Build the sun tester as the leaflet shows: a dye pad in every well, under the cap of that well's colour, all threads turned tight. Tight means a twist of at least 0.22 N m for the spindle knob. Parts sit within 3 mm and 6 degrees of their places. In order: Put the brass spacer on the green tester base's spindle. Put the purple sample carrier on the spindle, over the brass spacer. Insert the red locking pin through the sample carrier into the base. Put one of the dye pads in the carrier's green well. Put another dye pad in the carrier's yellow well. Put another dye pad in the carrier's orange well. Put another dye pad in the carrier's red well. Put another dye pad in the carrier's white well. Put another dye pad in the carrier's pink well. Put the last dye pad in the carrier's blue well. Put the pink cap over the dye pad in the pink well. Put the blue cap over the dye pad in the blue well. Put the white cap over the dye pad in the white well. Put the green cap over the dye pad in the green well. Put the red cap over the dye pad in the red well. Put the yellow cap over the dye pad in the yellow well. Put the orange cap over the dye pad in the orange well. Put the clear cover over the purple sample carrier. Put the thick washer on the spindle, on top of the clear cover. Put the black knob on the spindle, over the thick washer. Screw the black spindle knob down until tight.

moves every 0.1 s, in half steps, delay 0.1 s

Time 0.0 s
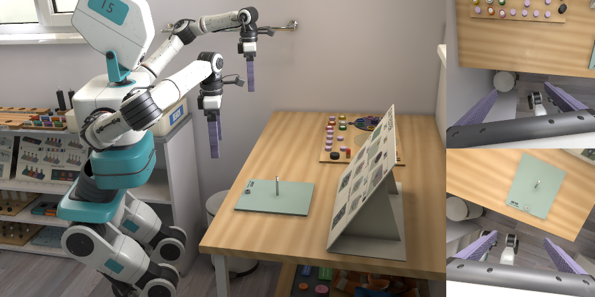C522 R486642593500600500496500400128e445587532 L519627707500600500496500400128e455576744

hold
R500496500 L500496500
R500486500e500486500 L500486500e500486500
R500472500e500470500 L500470500e500470500
R500460500e500460500 L500458500e500460500
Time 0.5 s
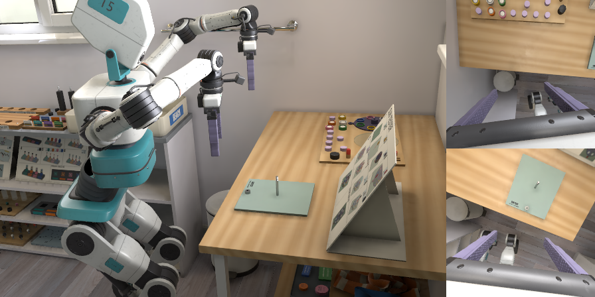C522 R486639593500600500496500400128e445584532 L519624707500600500496500400128e455573743

R500450500e501456503 L500450500e499456497
R500450500e501456503 L500452500e499456497
R500458500e500460500 L500458500e500460500
R500460500e500460500 L500460500e500460500
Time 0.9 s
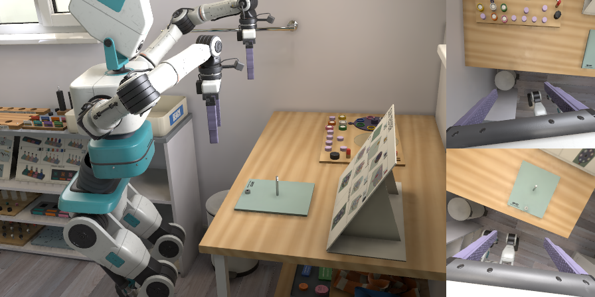C522 R486629593500600500496500400128e445577532 L519614707500600500496500400128e455566743

R500460500e500460500 L500460500e500460500
R500460500e500460500 L500460500e500460500
R500464500e500460500 L500464500e499462502
R500464500e500462500 L500464500e500462500
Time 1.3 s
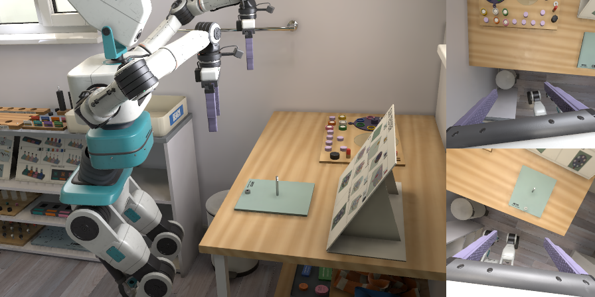C522 R486620593500600500496500400128e445568532 L519605707500600500496500400128e455557743

R500462500e500464500 L500464500e500462500
R500462500e500462500 L500462500e500462500
R500468500e501462498 L500466500e501464503
R500476500e501468498 L500476500e501466506
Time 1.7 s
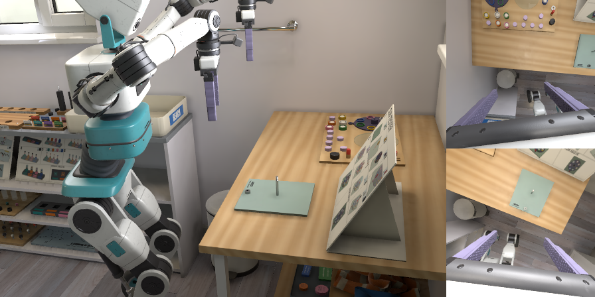C522 R486611593500600500496500400128e445557532 L519596707500600500496500400128e455546743

Re501484498 L500490500
hold
hold
hold
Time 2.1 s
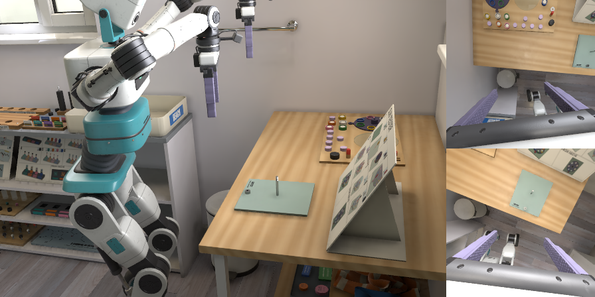C522 R486610593500600500496500400128e445555532 L519595707500600500496500400128e455544744

hold
hold
B507500496
B519500488
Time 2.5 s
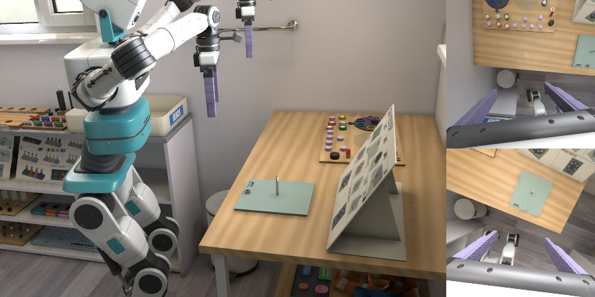C522 R486610593500600500495500400128e445555532 L520594707500600500495500400128e457544743

B533499479
B545499472
R502502497 L504502498 B554499467
B558498465
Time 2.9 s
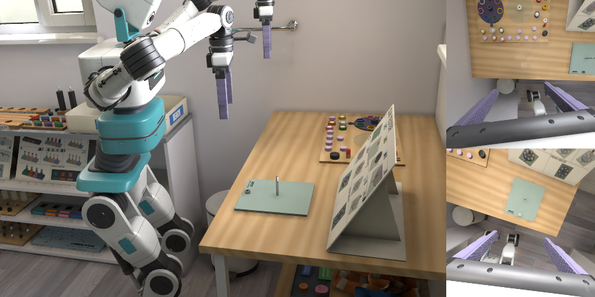C522 R498610585500600500489500401128e451555528 L539595696500600500489500401128e474544739

B558498464
B555498466
B548499470
B538499476
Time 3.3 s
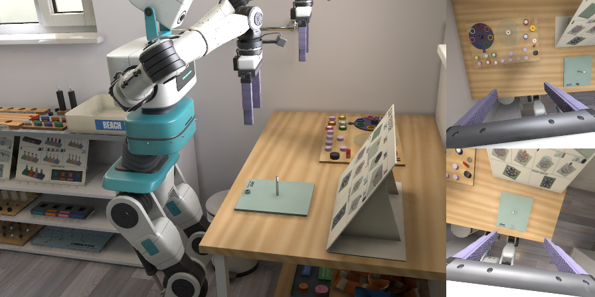C522 R518610569500600500477500403128e466555517 L572595675500600500477500403128e516544723

B525499484
R498498503 B511500492
B502500493
B499500484
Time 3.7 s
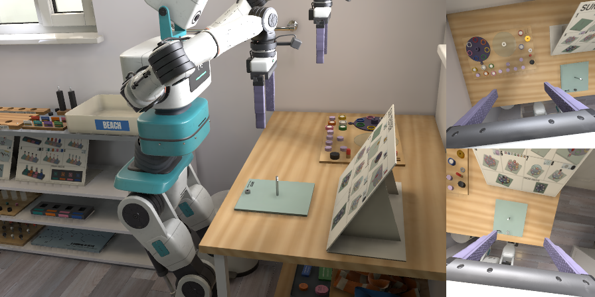C522 R522610565499600500473500404128e468555515 L580595669500600500473500404128e526544718

R498498499 B499500469
B500500455
R498500496 L500500496 B501500445
B501500437
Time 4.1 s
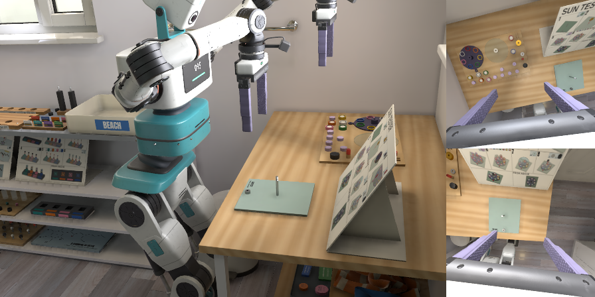C522 R514610557500600500463500407128e457555513 L582595654500600500463500407128e532544711

B500500431
B500500429
B500500430
B500500434
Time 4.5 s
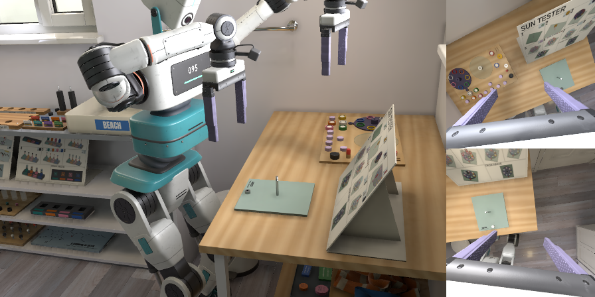C522 R494610543500600500444500417128e431555512 L582595623500600500444500417128e545544690

B500500440
B500500449
B500500460
R502500501 B500500473
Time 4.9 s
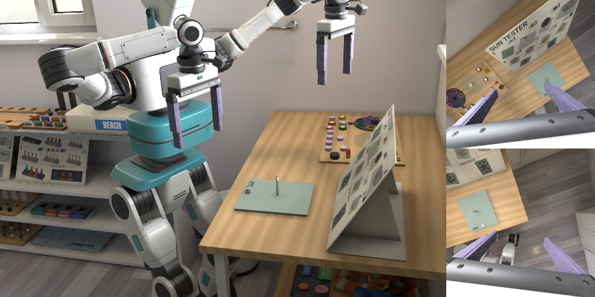C522 R477610535500600500431500428128e407555516 L577595598500600500431500428128e553544669

L501500503 B500500487
R503500502 L502500504
hold
hold
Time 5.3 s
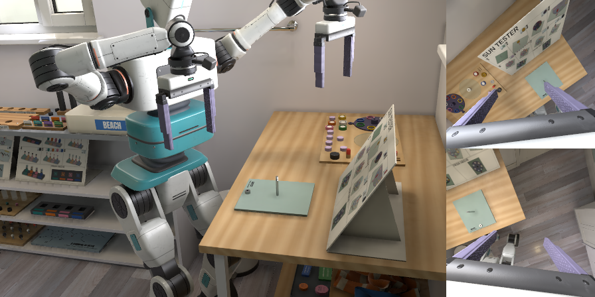C522 R474610534500600500428500430128e401555517 L576595594500600500428500430128e555544664

hold
R481500497 L509514508500496500460
R462500497 L521530519500494500460
R447500497 L531546525500490500460
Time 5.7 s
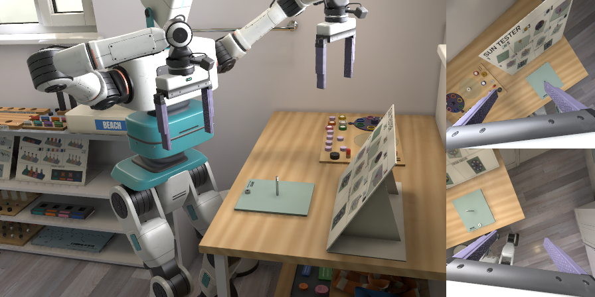C522 R471610533500600500428500431128e400555517 L577597595500600500430500429128e555544665

R438500496 L539556532500486500460
R435500494 L546568539500484500460
R435498494 L551574543500484500460
R437500495 L554578545500482500460
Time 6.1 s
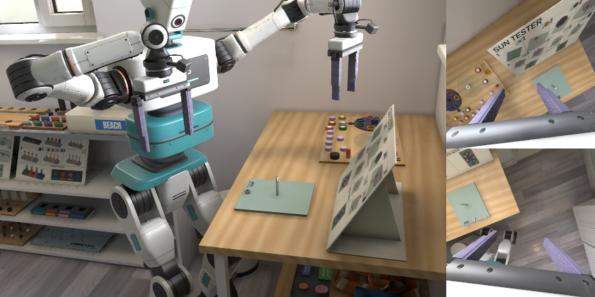C522 R457610532500600500428500430128e387560517 L586610602500600500437500422086e559550671

R435500494 L554578545500482500470
R435500494 L554578545500482500500
R435500494e443526518 L554578545501482498500e518552528
R435500494 L554578545501482498500e516556527
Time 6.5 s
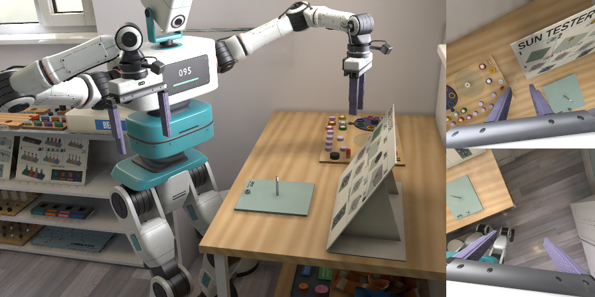C522 R441610531501600500428500430128e370568521 L600630614500600500450500413046e565563680

R437500495 L554578545498482499500
R437500495 L553576544498482499500
R437500495e455530526 L551574543501484498500
R451500495e461512527 L544564538501486498500
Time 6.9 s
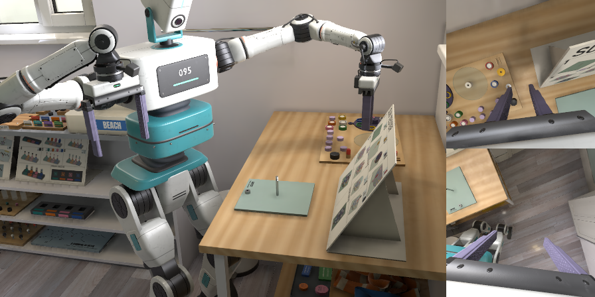C522 R426610529500600500428500430128e359576526 L612647624500600500463500407046e567572683

R469500497e471502522 L537552531500488500500
R477500499e480502516 L533548526498490499500
R485500497e488498511 L535554527499488497500e507536500
R494500498 L539560532501486498500e506538494
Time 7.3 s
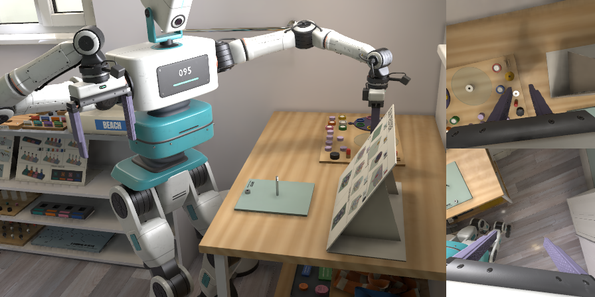C522 R421610529500600500428500430128e355577529 L619658629500600500470500405046e567576683

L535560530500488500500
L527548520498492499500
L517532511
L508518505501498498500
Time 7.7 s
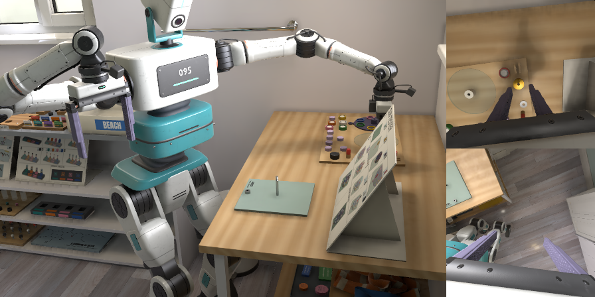C522 R421610529500600500428500430128e354577530 L626670635499600500478500402046e569583681

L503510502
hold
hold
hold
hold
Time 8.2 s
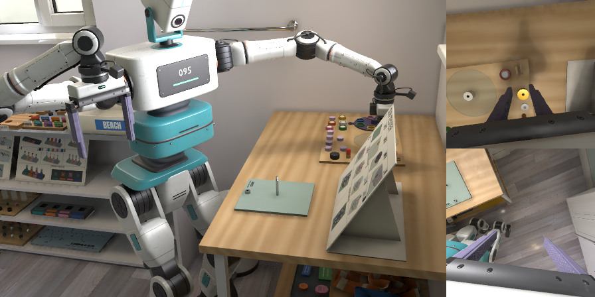C522 R421610529500600500428500430128e354577530 L626672636500600500478500402046e569585680

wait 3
L494500501500496500500
L488498500500492500500
L481498500500486500500
L476498501500484500500
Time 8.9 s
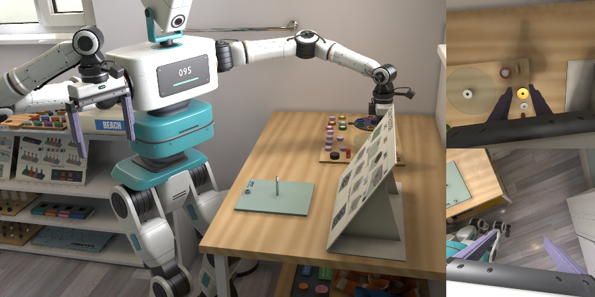C522 R421610529500600500428500430128e354576530 L625671636500600500481500402046e569584681

L477498502500484500500
L483500501500486500500
L487500501499490502500
L493500500
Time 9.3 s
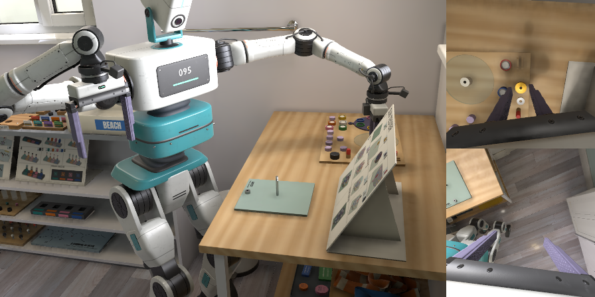C522 R421610529500600500428500430128e354576530 L620671636500600500494500400046e568583686

L496500500500498500500
hold
hold
hold
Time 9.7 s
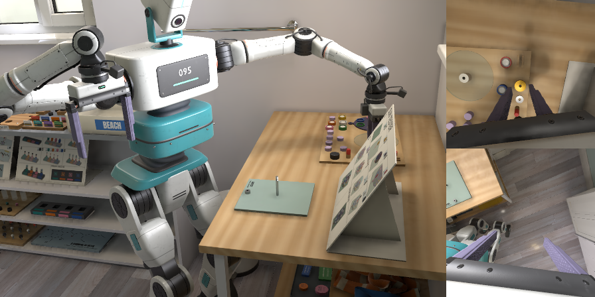C522 R421610529500600500428500430128e354576530 L619671636500600500496500400046e568583687

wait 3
L500512500
L500524500
L500530500
L500528500
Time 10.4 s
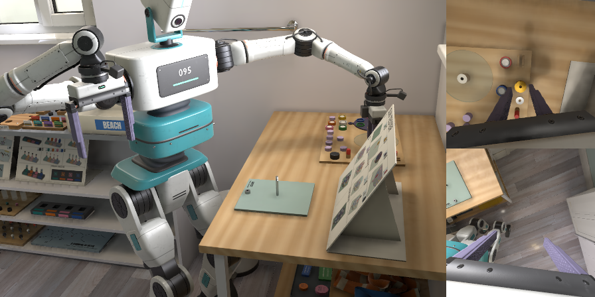C522 R421610529500600500428500430128e354577530 L619675636500600500496500400046e568585686

L501522498
L500516500
L500510500
L500506500
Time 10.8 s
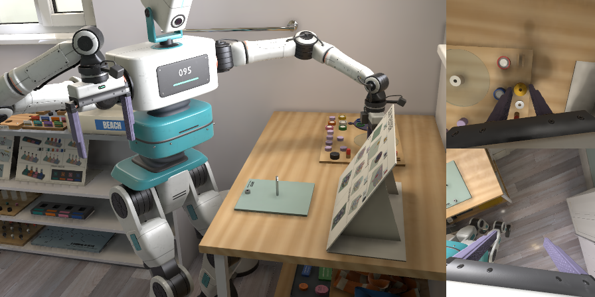C522 R421610529500600500428500430128e354577530 L619679636500600500496500400046e568586685

hold
hold
L500500500500500500480
hold
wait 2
